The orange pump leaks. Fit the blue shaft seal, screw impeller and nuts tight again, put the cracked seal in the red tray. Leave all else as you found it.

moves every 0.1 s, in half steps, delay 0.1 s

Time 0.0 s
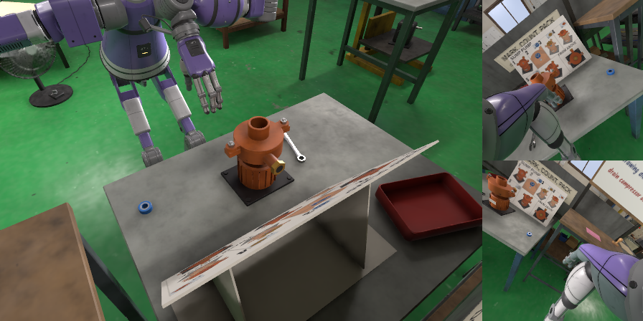C545 R362585383500600500551500414096t515488623i521606624m504606625r487607622e307584442 L471606411500600500449500586096t515512623i521394624m504394625r487393622e513574482

hold
Lm500502500
Li498500500m500519499r500511501
Li496500500m500544485r500542494
Li495500500m501556462r502564467
Lm502543456r503553447
Li498500500m502519468
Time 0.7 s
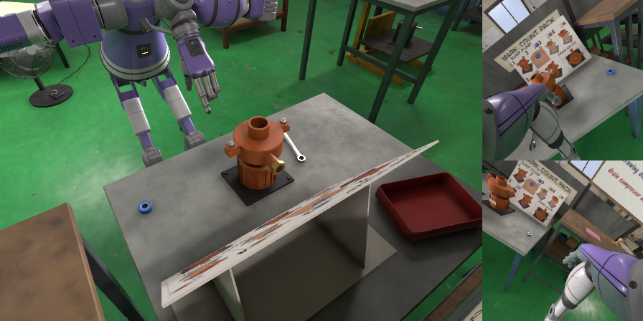C545 R362585383500600500551500414096t515488623i521606624m504606625r487607622e307584442 L471606411500600500449500586076t515512623i517395624m505446601r488448604e513574482

Lr501504475
Lm501501493r500500492
Li500501500m500500495r500499496
L511494509500498500500t500494501i500506501
L528486524500496500500t500489501i500511501
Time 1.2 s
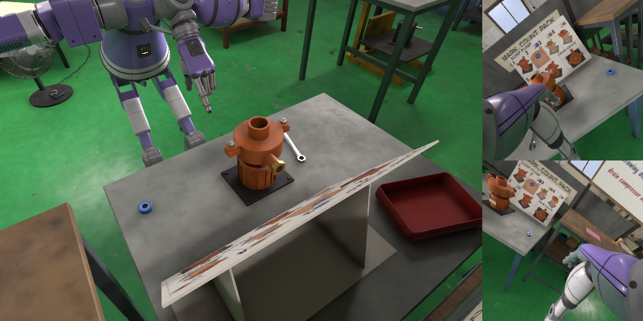C545 R362585383500600500551500414096t515488623i521606624m504606625r487607622e307584442 L471605411500600500449500586071t515512623i516396624m506456575r490460567e513574482

L547478538500492500500t500488501i499514499
L562470550500490500500t500489499i499514492
L572466557500488500500t500490494i500514485
L578464561500488500500t500488487i501512485e538482571
L578462561500488500500t500489484i501510490
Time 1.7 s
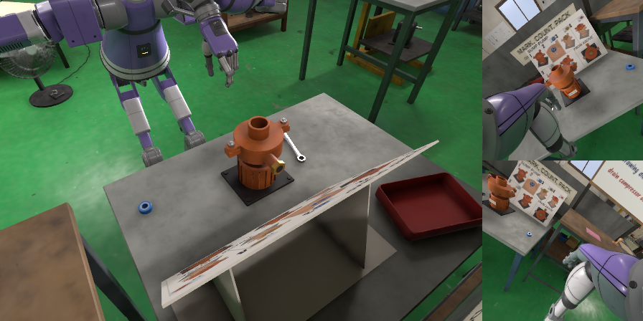C545 R362585383500600500551500414096t515488623i521606624m504606625r487607622e307584442 L486598423500600499442500581041t515494621i515419614m506456574r490460566e522572494

L578462561502488499500t501490487i502510496
L579464563503488501500t501489493i501509499
L579462563501488502500t501490498i501505500
L574464559500488500500t501489499i500505500
L569468555502488499500t500501500i500501500e511492563
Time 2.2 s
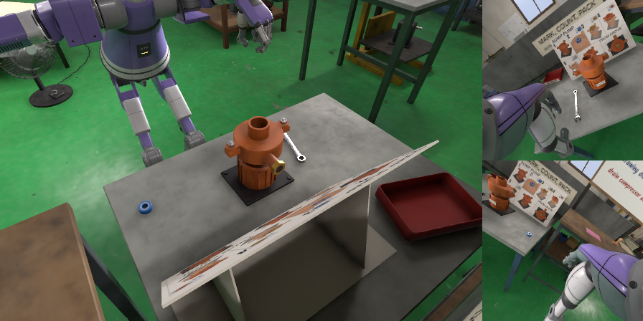C545 R362585383500600500551500414096t515488623i521606624m504606625r487607622e307584442 L508588440499600499433500574018t517477607i517431608m506456574r490460566e530570514

L557474546502490499500t500501499i501504498m500500498r500500498e507490553
L542478534502494499500t500502500i500502500m500501500r499500500
L526486521500496500500t500497500r500500501
L510496508500498500500t501496500m500500501r500500501
Lt501496500
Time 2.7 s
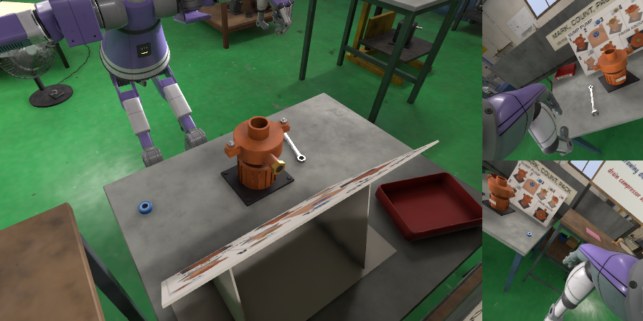C545 R362585383500600500551500414096t515488623i521606624m504606625r487607622e307584442 L519582450500600500428500570014t517475606i517435608m506457574r490460566e532568527

Lt500499499i500503499
Lt500501500i500501500
Lt499500500 B504500498
Lt500497500i500502499m500500499r500500499 B514499493
Lt500498500i500499500m500500501r500500499 B528497487
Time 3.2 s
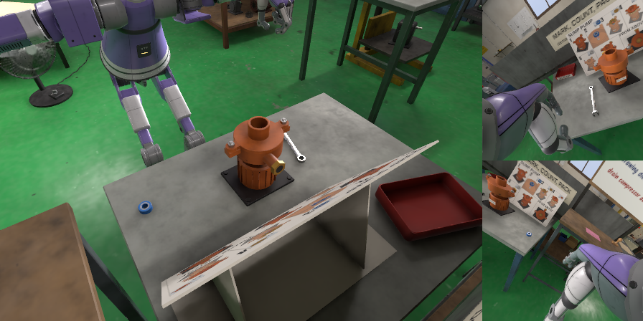C545 R362585383500600500550500414096t515488623i521606624m504606625r487607622e307584441 L519582449500600500429500570012t517473606i518436608m506457574r490460566e532568526

Lm500500501r500501500 B542495481
Lm500500501r500500501 B552494477
B558493474
B560493473
B559493473
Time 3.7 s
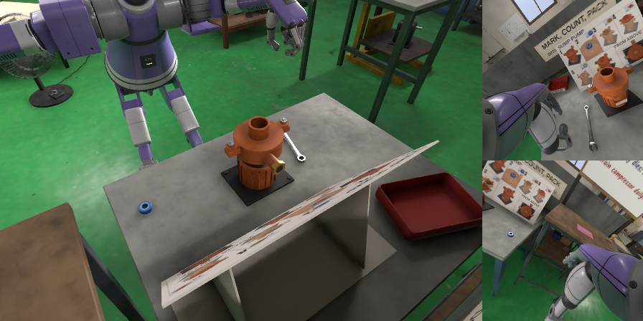C545 R360585362500600500543500410096t515488623i521606624m504606625r487607622e310584427 L523582415500600500435500576010t517471606i518435608m506457575r490460566e541568496

B554494475
B546495478
B534496484
B521498491
hold
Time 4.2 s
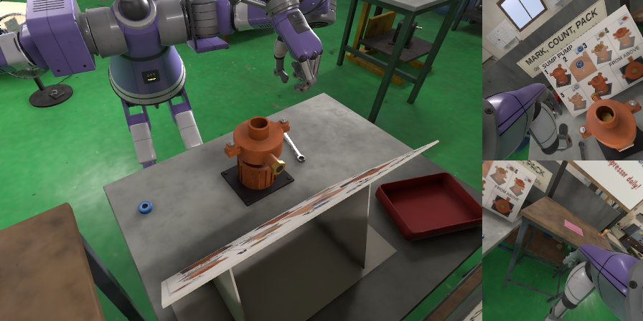C545 R357585342500600500536500407096t515488623i521606624m504606625r487607622e312584410 L523582382500600500441500581010t517471606i518435608m506457575r490460567e548568458

hold
hold
hold
hold
hold
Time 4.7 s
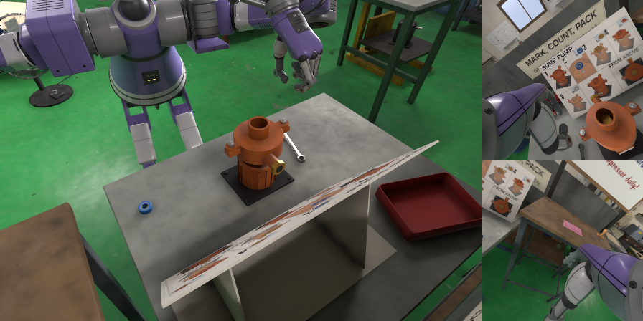C545 R357585342500600500536500407096t515488623i521606624m504606625r487607622e312584409 L523582382500600500441500581010t517471606i518435608m506457575r490460567e549568456

hold
L500502500500504500500
L499510498500528500500
L498520497500552500500
L499526498500564500500
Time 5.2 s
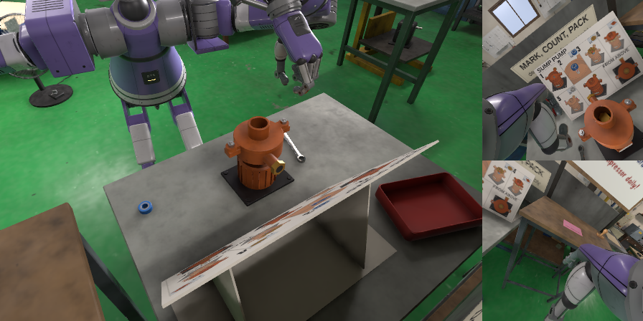C545 R357585342500600500536500407096t515488623i521606624m504606625r487607622e312584409 L523584381500600500453500588010t517471606i518435608m506457575r490460567e549569457

L499526498500566500500
L498526497500564500500
L498526497500564500500
L499526496500562500500
L501522497499558503500e501508504
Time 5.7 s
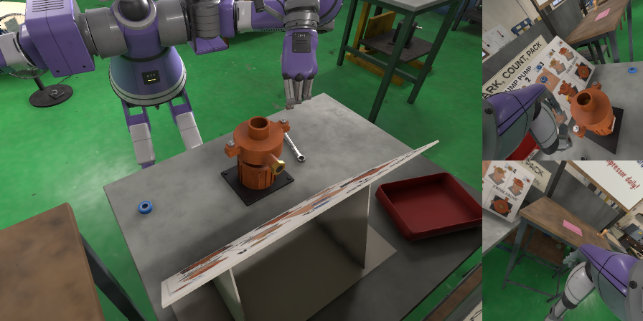C545 R357585342500600500536500407096t515488623i521606624m504606625r487607622e312584409 L522591381501600500512500599010t517471606i518435608m506457575r490460567e551576465

L499514498499536503500
hold
L500502500
hold
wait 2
L497524502
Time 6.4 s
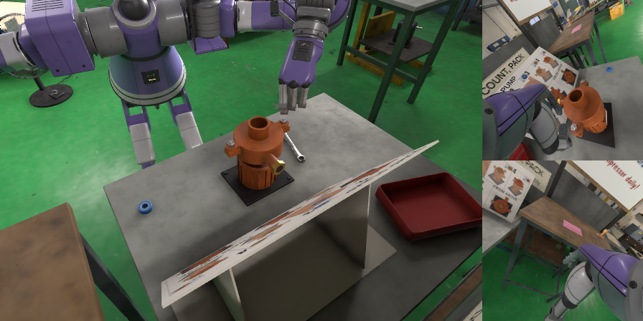C545 R357585342500600500536500407096t515488623i521606624m504606625r487607622e312584409 L522593380499600500533500594010t517471606i518435608m506457575r490460567e551578466

L493546504
L496550505
L498538501
L500526500
L502514499
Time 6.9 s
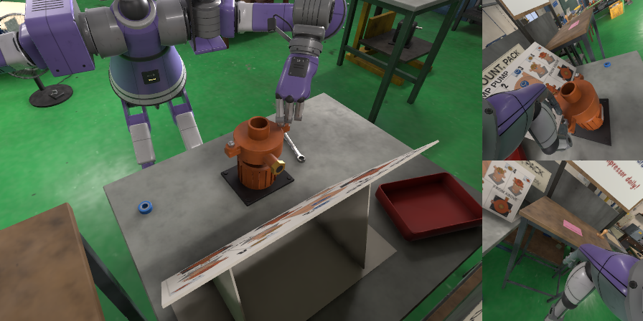C545 R357585342500600500536500407096t515488623i521606624m504606625r487607622e312584409 L521602381500600500533500594010t517471606i518435608m506457575r490460567e552580469

L500508500
L500506500
hold
hold
L500504500
L500508500
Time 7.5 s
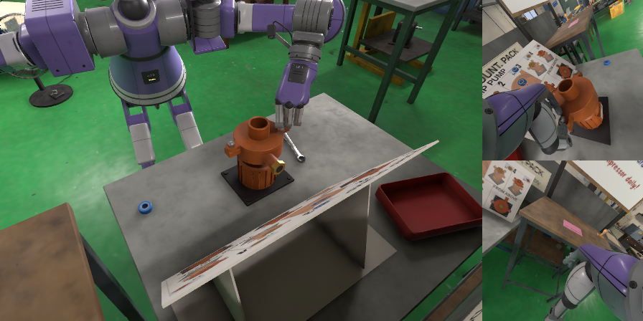C545 R357585342500600500536500407096t515488623i521606624m504606625r487607622e312584409 L521605381499600500533500594010t517471606i518435607m506457575r490460567e552581470

hold
L501506502502502499500
Lt500500501
Li499500502
L500506500502492499500
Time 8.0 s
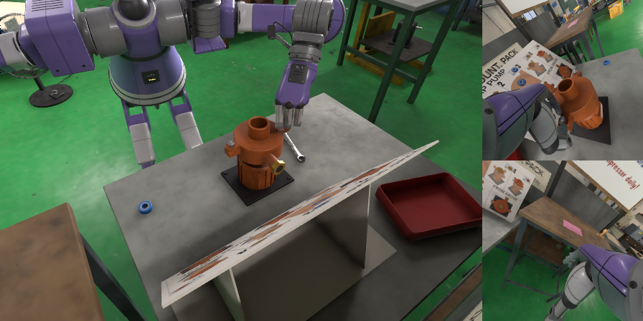C545 R357585342500600500536500407096t515488623i521606624m504606625r487607622e312584409 L521605381500600500533500594010t517471606i518435607m506457575r490460567e552581470

L501502502502456499500
L501498502500426500500t501497500i500502501
L501498502500444500500t500495500i500504501
Li500505500
L500500500500496500500t500497500i501506500
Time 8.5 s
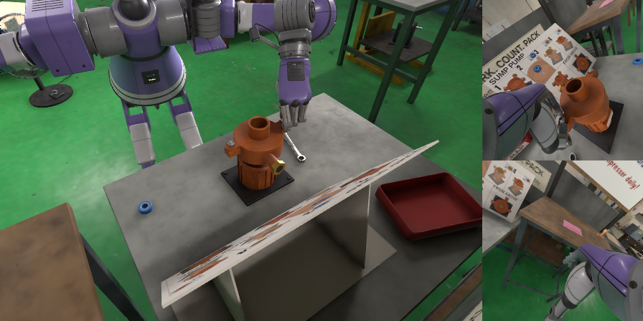C545 R357585342500600500536500407096t515488623i521606624m504606625r487607622e312584409 L522605381500600500497500600007t518469607i518437608m506457575r490460567e552581470

Lt500499500i501505500
Lt500503500i501505500
Lt500501499i500502499r500500499
L500500500t500498498i500503497m500500498r500500498
Lt501495497i501505496m500500497r500500497
